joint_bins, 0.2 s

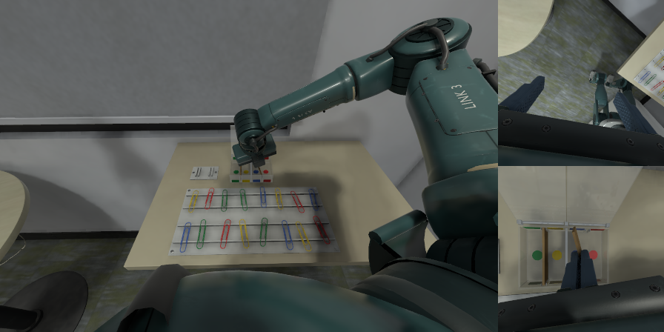R joints 111 36 -126 111 -107 72 -96, 488 -218 47, 33 -27 -90, -16 -96 23, 2. L joints -8 137 21 84 136 -101 11, 389 395 374, 0 0 -100, 0 -100 0, 110. Torso joints 375. Base. Head -22 44. Camera 105 -31 444, 67 -27 -69, -38 -93 0

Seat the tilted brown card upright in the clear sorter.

132 133 133 126 141 129 122 0 128 128 128 128 128 128 128 255 128 128 128 128 128 128
